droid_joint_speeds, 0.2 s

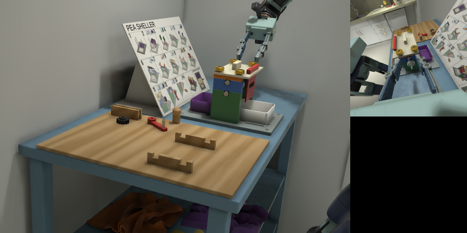R joints 54 51 12 78 31 97 -142, 440 -191 1038, 0 86 -50, 100 0 1, 48. Torso joints 391. Base. Camera 116 1196 1262, 36 -88 -31, -91 -40 6

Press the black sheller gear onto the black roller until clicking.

[-0.05, -0.51, 0.07, 0.16, 0.05, 0.01, 0.21, 0.65, 0.000, 0.000, 0.000, 0.00]
